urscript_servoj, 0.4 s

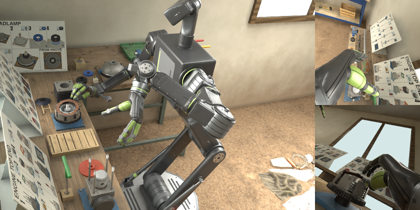R joints -8 40 -16 83 9 56 28, 449 -256 102, 81 55 -19, 14 13 98, 8, tips 15 35 124, 24 59 126, 6 58 126, -10 43 56, -22 42 51. L joints 121 69 -94 121 -118 108 -15, 475 389 430, 79 -3 -61, 19 -94 29, 96, tips 15 12 123, 21 -106 124, 4 -106 125, -13 -107 122, -28 -104 102. Torso joints 440. Base. Camera 808 1262 1186, -40 -72 -57, -91 40 14
servoj([-0.1452, 0.6916, -0.2858, 1.4516, 0.1654, 0.9814, 0.4807]) # right
rq_move(234) # right
set_thumb([0.015, 0.035, 0.124]) # right
set_index([0.024, 0.059, 0.126]) # right
set_middle([0.006, 0.058, 0.126]) # right
set_ring([-0.010, 0.043, 0.056]) # right
set_little([-0.022, 0.042, 0.051]) # right
servoj([2.1095, 1.2112, -1.6416, 2.1185, -2.0639, 1.8844, -0.2608]) # left
rq_move(0) # left
set_thumb([0.015, 0.012, 0.123]) # left
set_index([0.021, -0.106, 0.124]) # left
set_middle([0.004, -0.106, 0.125]) # left
set_ring([-0.013, -0.107, 0.122]) # left
set_little([-0.028, -0.104, 0.102]) # left
set_torso([0.440])
set_base([0.000, 0.000, 0.0000])

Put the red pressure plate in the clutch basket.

servoj([-0.1882, 0.7172, -0.2610, 1.4599, 0.1798, 1.0140, 0.4855]) # right
rq_move(232) # right
set_thumb([0.015, 0.035, 0.125]) # right
set_ring([-0.010, 0.042, 0.060]) # right
set_little([-0.021, 0.040, 0.054]) # right
